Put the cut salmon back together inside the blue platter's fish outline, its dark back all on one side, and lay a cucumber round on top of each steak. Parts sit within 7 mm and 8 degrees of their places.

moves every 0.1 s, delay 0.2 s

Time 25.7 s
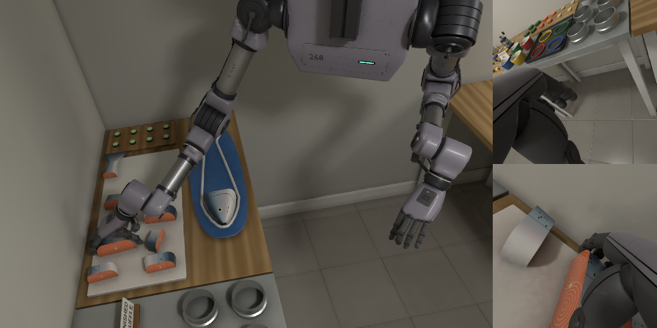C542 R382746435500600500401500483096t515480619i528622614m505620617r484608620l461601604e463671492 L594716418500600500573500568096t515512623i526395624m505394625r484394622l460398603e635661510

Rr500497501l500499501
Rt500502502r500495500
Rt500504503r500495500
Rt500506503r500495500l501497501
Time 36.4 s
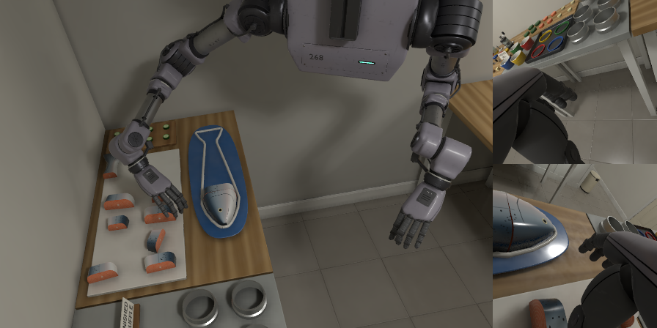C542 R417728464499600498588500453096t515470613i528623613m505624614r482623610l457618591e440646530 L594716418500600500573500568096t515512623i526395624m505394625r484394622l460398603e635661510

R481501502502469500500
R486502502502475500500
R492501501502484500500
R496501502502491501500
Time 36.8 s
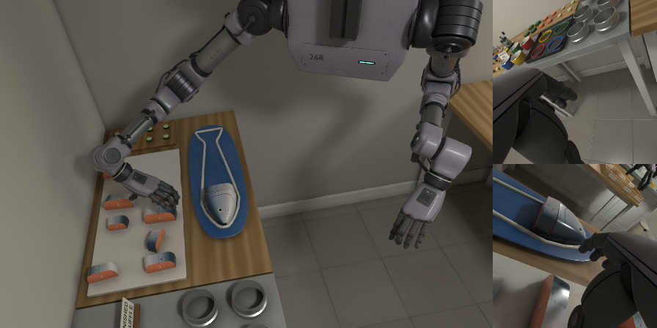C542 R408728465501600498600499499096t515470613i528623613m505624614r482623610l457618591e441654511 L594716418500600500573500568096t515512623i526395624m505394625r484394622l460398603e635661510

hold
hold
hold
R500505500
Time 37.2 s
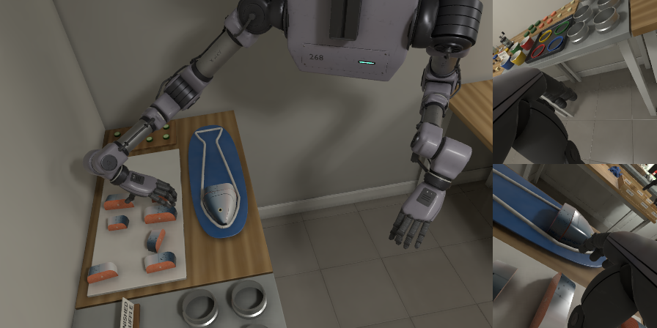C542 R407728465500600500600500504096t515470613i528623613m505624614r482623610l457618591e442655508 L594716418500600500573500568096t515512623i526395624m505394625r484394622l460398603e635661510

R500511500
R500520500
R500528500
R500532499
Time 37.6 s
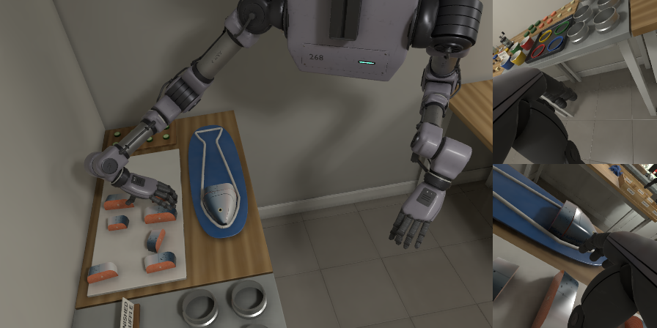C542 R407733465500600500600500504096t515470613i528623613m505624614r482623610l457618591e443657504 L594716418500600500573500568096t515512623i526395624m505394625r484394622l460398603e635661510

R500530500t500500502i500497502m500498502r500499501l500498502
R500522500t500505504i499494504m500494504r500496503l501495505
R500515500r500496503
Rt500504502i499495504m500494504r500496503l501495504
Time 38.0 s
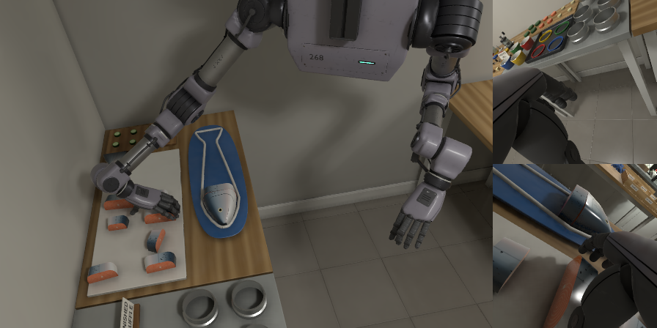C542 R407745465501600500600499504096t515472616i528620615m505621616r482621612l457615593e446658491 L595716418500600500573500568096t515512623i526395624m505394625r484394622l460398603e635661510

Ri500500501m500495503r500496503l501495504
Ri500501499m500495503r500496503l501495503
Rt499501500m500495503r500496503l501495503
Rt499502500m500496503r500496503l501495503
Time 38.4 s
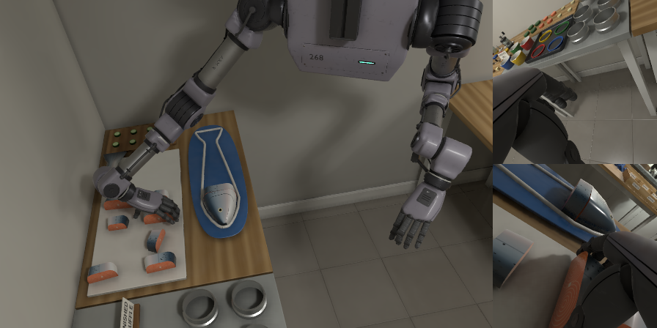C542 R407746465500600500600500504096t516476618i527618617m505614621r483615616l459607599e446658488 L594716418500600500573500568096t515512623i526395624m505394625r484394622l460398603e635661510

Rt500503500m500501499r500495503l501497503
Rt500503501r501495503l501497503
Rt500504502r501495503l501497502
Rt500505503m500501500r500495502l501496503
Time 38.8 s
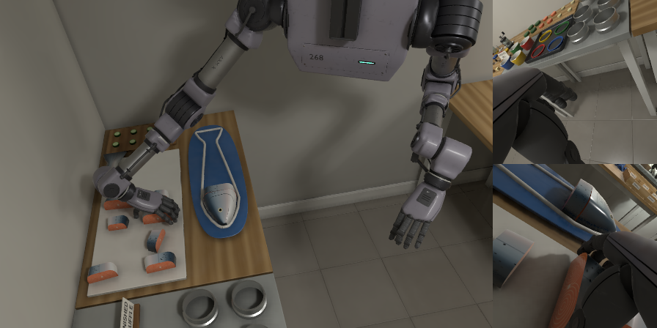C542 R407746465500600500600500504096t515480618i527618616m505614621r484609620l460603603e446658488 L594716418500600500573500568096t515512623i526395624m505394625r484394622l460398603e635661510

Rt500505503r501494501l501496502
Rt500505503r500495500l501496502
Rt500505502r500495500l500501500
Rt500506502r500495500
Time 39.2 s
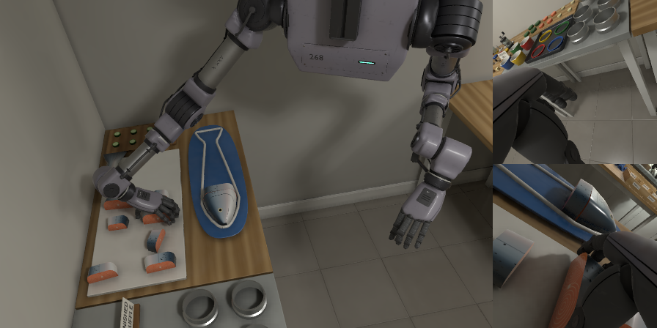C542 R407746465500600500600500504096t515485622i527618616m505614621r484603622l461598605e446658488 L594716418500600500573500568096t515512623i526395624m505394625r484394622l460398603e635661510

Rr501494500l500499500
Rr500495500l501496502
Rr500495500l501495502
Rt500497499m500499500r499511499l500502499
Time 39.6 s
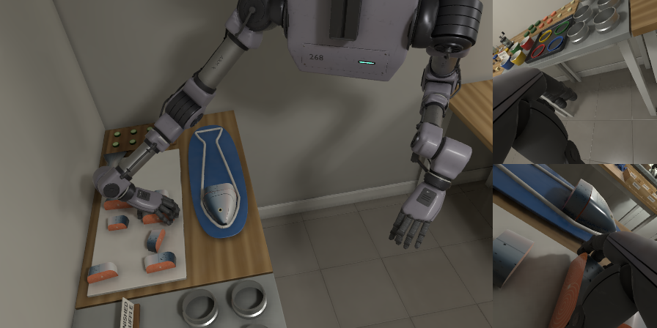C542 R407746465500600500600500504096t515490624i527618616m505614621r485596621l462595607e446658488 L594716418500600500573500568096t515512623i526395624m505394625r484394622l460398603e635661510

Rt500502500i500498501m500498500r499516498l497512493
Rt500509502i500495502m500496501
Rt500520504i499488505m500491503r500504499l499507496
Rt500502500i500499501m500501500r500496502l500498501
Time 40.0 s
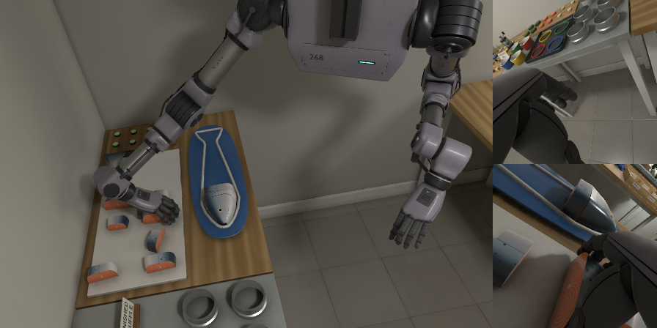C542 R407746465500600500600500504096t515492624i527616617m505612621r484609620l460603602e446658488 L594716418500600500573500568096t515512623i526395624m505394625r484394622l460398603e635661510

Rt500502501i500504499r500501500l500501500
Rt500508501i500501499m500499500r500502499
R500501500t500516502i500496501m500496501
Rt500517501i500494502m500494501
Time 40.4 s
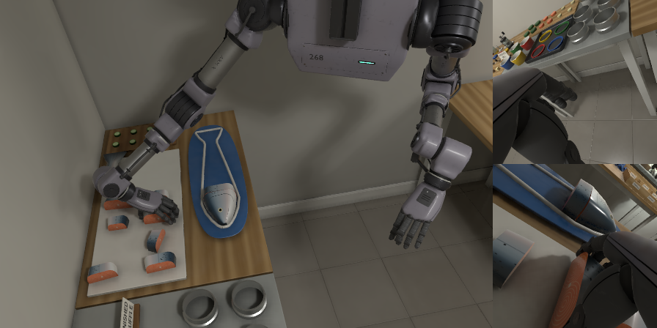C542 R407746465500600500600500504096t515496625i527616618m505614621r484610620l460605601e446658488 L594716418500600500573500568096t515512623i526395624m505394625r484394622l460398603e635661510

Ri500494502m500493501
Rt501513501i500493503m500492502r500499500
hold
hold
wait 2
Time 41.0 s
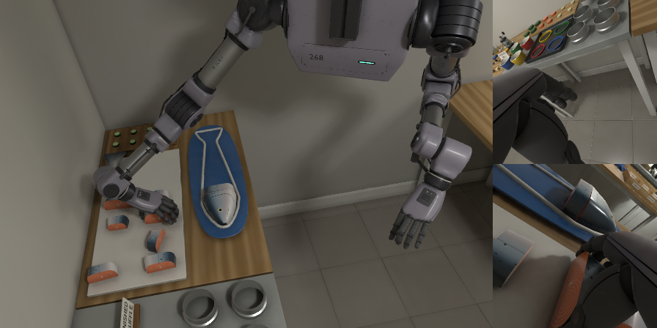C542 R407746465500600500600500504096t515501626i527613619m505612622r484610619l459606601e446658488 L594716418500600500573500568096t515512623i526395624m505394625r484394622l460398603e635661510

hold
R500499500
R500498500
R500491500500501501500
R499479500
R500469501
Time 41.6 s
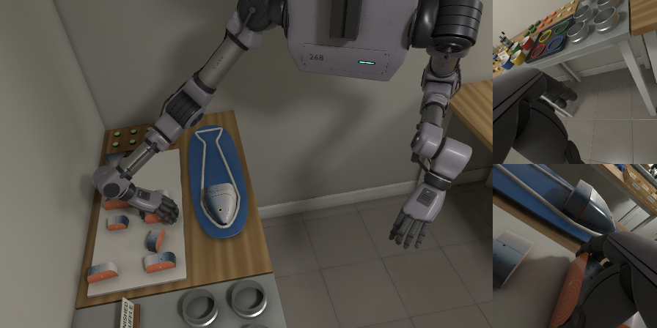C542 R407744465499600500600501503096t515501626i527613619m505612622r484610619l459606601e446659491 L595716418500600500573500568096t515512623i526395624m505394625r484394622l460398603e635661510

R500463500500501500500
R504466498500506499500
R509478496500514499500
R515489494499522499500
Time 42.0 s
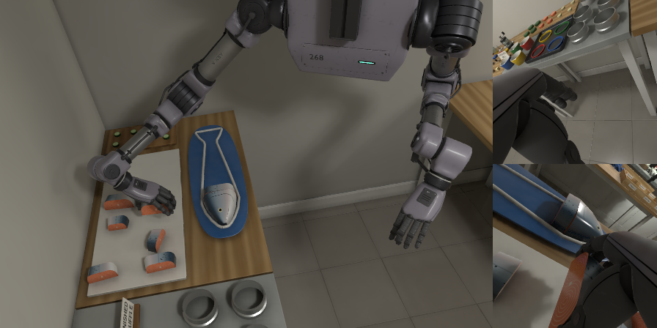C542 R408730465499600501600501497096t515501626i527613619m505612622r484610619l459606601e443657507 L594716418500600500573500568096t515512623i526395624m505394625r484394622l460398603e635661510

R521496493499529500500
R523499493499534500500
R524500494499536499500
R523500496499536499500
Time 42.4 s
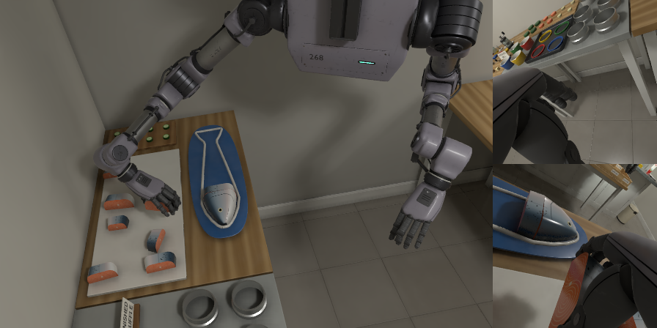C542 R416729462499600501592502462096t515501626i527613619m505612622r484610619l459606601e441650524 L594716418500600500573500568096t515512623i526395624m505394625r484394622l460398603e635661510

R523500498499536500500
R523500501499536500500
R522500503499536500500
R521500504499536500500
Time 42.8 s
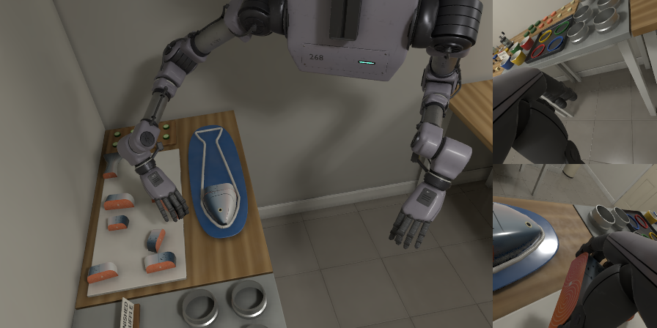C542 R427729462500600502556502417096t515501626i527613619m505612622r484610619l459606601e440639540 L595716418500600500573500568096t515512623i526395624m505394625r484394622l460398603e635661510

R520500505499533500500
R520499506499531500500
R520499508499532501500
R519499510498532501500
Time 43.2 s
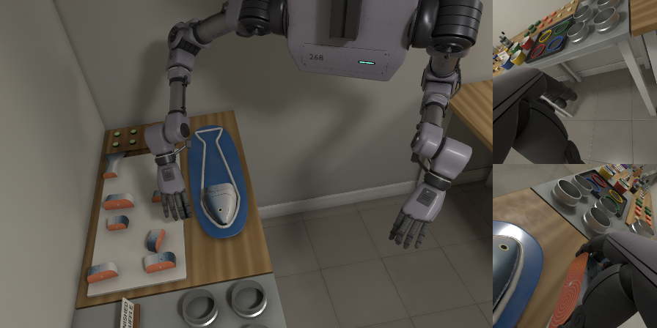C542 R435729464501600502517502401096t515501626i527613619m505612622r484610619l459606601e447635552 L594716418500600500573500568096t515512623i526395624m505394625r484394622l460398603e635661510

R519500513499534501500
R519500515499535501500
R520500517500536501500
R520500520500536501500
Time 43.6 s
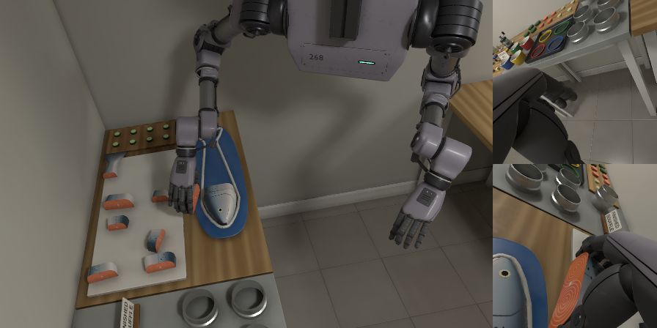C542 R445728470501600500462501407096t515501626i527613619m505612622r484610619l459606601e468644563 L594716418500600500573500568096t515512623i526395624m505394625r484394622l460398603e635661510

R519501522500535501500
R519501524500535501500
R519500526500535501500
R519500527500535500500
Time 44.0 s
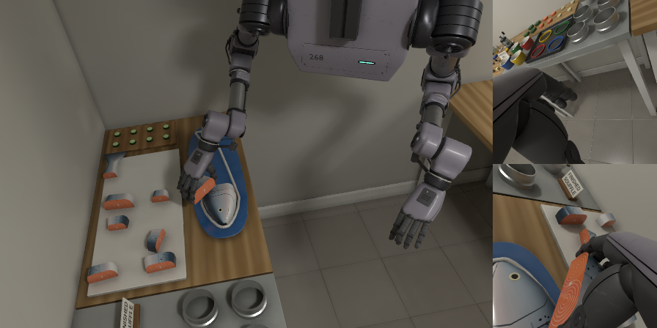C542 R453728479500600500421500438096t515501626i527613619m505612622r484610619l459606601e495651567 L595716418500600500573500568096t515512623i526395624m505394625r484394622l460398603e635661510

R518500528500533500500
R515500525500529500500
R511500519501521500500
R507500513501514500500
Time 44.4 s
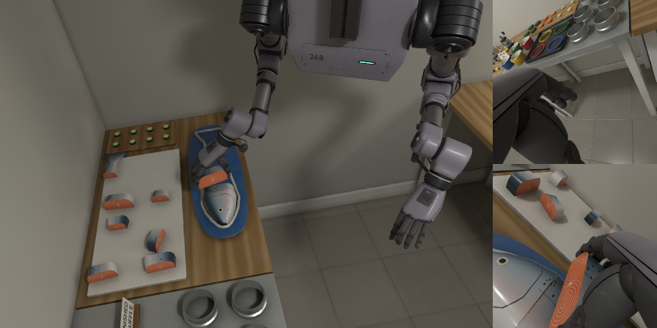C542 R459728490500600499403500476096t515501626i527613619m505612622r484610619l459606601e517652565 L595716418500600500573500568096t515512623i526395624m505394625r484394622l460398603e635661510

hold
R500500502500502500500
R500500500
hold
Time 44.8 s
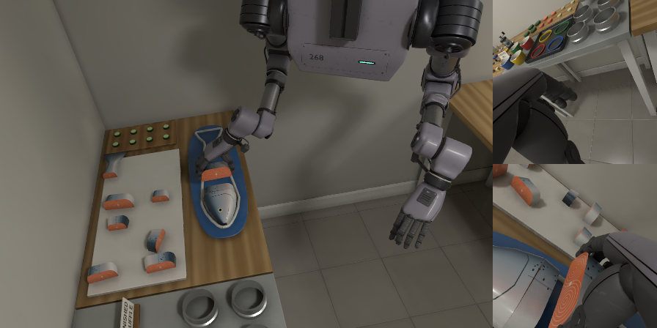C542 R461728493500600500401500488096t515501626i527613619m505612622r484610619l459606601e521652564 L594716418500600500573500568096t515512623i526395624m505394625r484394622l460398603e635661510

R500501500t501512501i501495502m499493502r500500501l500499500
R500504500i501495502m499493502
R500510499501499500500i501495502m499493502
R500520499
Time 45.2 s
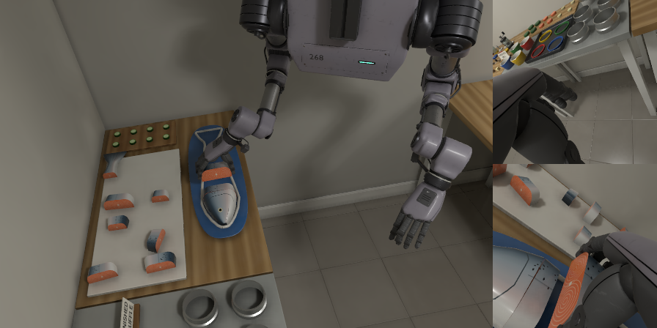C542 R461730493500600500401500488096t515501626i527613619m505612622r484610620l460605601e521652564 L594716418500600500573500568096t515512623i526395624m505394625r484394622l460398603e635661510

R500528499502500501500i501495502m499493501
R501529499i501495502m499493501
R501526498501500501500i501496502m499493501
R500518499i501496501m499493501
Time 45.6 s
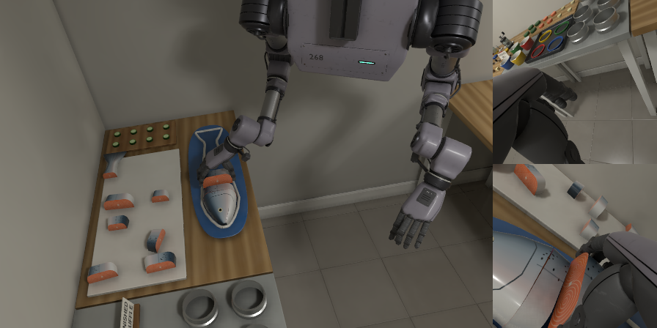C542 R461740493499600502401499488096t515501626i527613619m505611622r484610620l460605601e522657560 L595716418500600500573500568096t515512623i526395624m505394625r484394622l460398603e635661510

R500510499t500510501i501497501m499495501
R501505498t500503500i500499500m500498500
Rt500499500i500501500m500501500
Rr500501499l500501499
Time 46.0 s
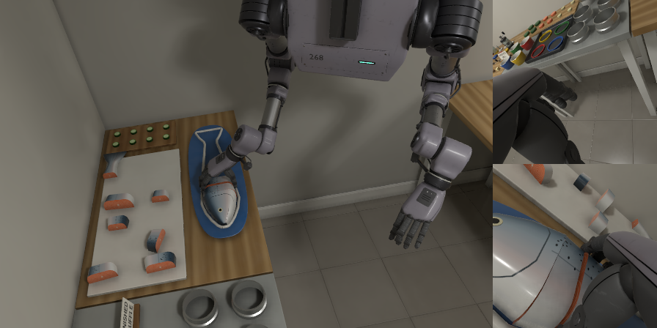C542 R461745492499600503401499488096t515500626i527614619m505612622r484610620l460605601e522659557 L594716418500600500573500568096t515512623i526395624m505394625r484394622l460398603e635661510

R500500499t500499500i500501499m500500499r500502499l500502499
Ri500501499m500501499r500502499
Rt500498500i500503497m500503497r500504498l499503498
Rt501490498i501509494m500507495r499506496l499506496
Rt501478492i502513490m500509494r499507495l498508493
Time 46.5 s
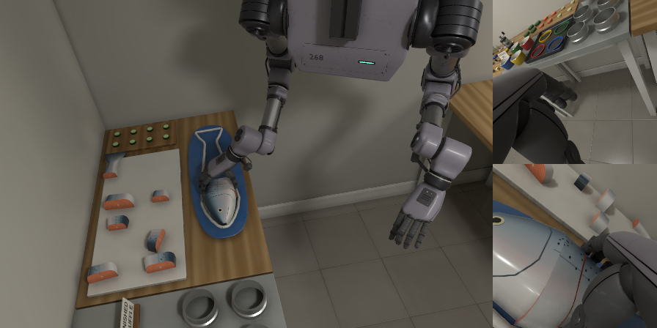C542 R461745492499600503401499488096t515498625i527615618m505614621r483612619l459607600e522659557 L594716418500600500573500568096t515512623i526395624m505394625r484394622l460398603e635661510

Rt500476490i502513489m500510492r499509493l498509491
Rt500482489m500510492r499509493l498507493
Rt500488491m500509492r499509492l498510489
Rt500494494r499506494
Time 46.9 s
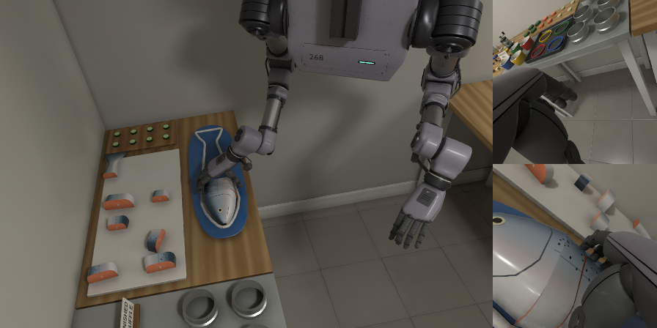C542 R461745492499600503401499488096t515474617i529630606m505625613r482621612l457615593e522659557 L594716418500600500573500568096t515512623i526395624m505394625r484394622l460398603e635661510

Rt500496496i500501500m500502498r500503497l499503496
Rm500499500
R500498500m500498502l500499501
R500494500m500498502
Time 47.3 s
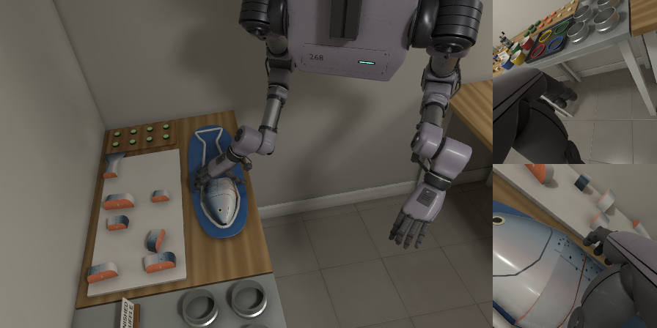C542 R461745492499600503401499488096t515465609i529632604m505632607r482629606l456622586e522659557 L594716418500600500573500568096t515512623i526395624m505394625r484394622l460398603e635661510

R500484500m500498502
R499474500
R498468500i500499501
R492467499t500502501i500498502m500498502r500499502l501497503
